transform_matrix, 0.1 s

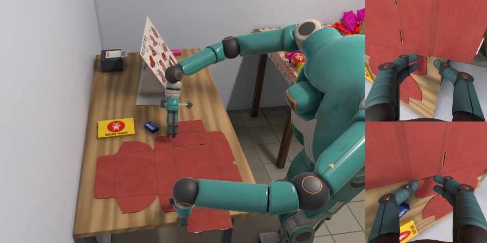R 591 -151 31, 13 46 -88, -6 89 45, 29, tips 0 -24 146, 12 23 146, -12 23 146. L 594 225 30, 0 -46 -89, 1 89 -46, 30, tips 0 24 146, 12 -23 147, -12 -23 147. Base. Camera 674 890 915, -10 -78 -62, -99 13 0
right matrix: -0.990 -0.058 0.129 0.591 0.007 0.889 0.457 -0.151 -0.142 0.454 -0.880 0.031; gripper: 0.029; thumb: 0.000 -0.024 0.146; index: 0.012 0.023 0.146; middle: -0.012 0.023 0.146
left matrix: -1.000 0.010 0.004 0.594 0.007 0.889 -0.457 0.225 -0.008 -0.457 -0.889 0.030; gripper: 0.030; thumb: 0.000 0.024 0.146; index: 0.012 -0.023 0.147; middle: -0.012 -0.023 0.147
base: 0.000 0.000 0.000

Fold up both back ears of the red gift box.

right matrix: -0.990 -0.062 0.127 0.592 0.003 0.889 0.458 -0.155 -0.142 0.454 -0.880 0.034; gripper: 0.030; thumb: 0.000 -0.024 0.145
left matrix: -1.000 0.010 0.003 0.595 0.007 0.889 -0.457 0.221 -0.007 -0.457 -0.889 0.033; index: 0.012 -0.024 0.147; middle: -0.012 -0.024 0.147
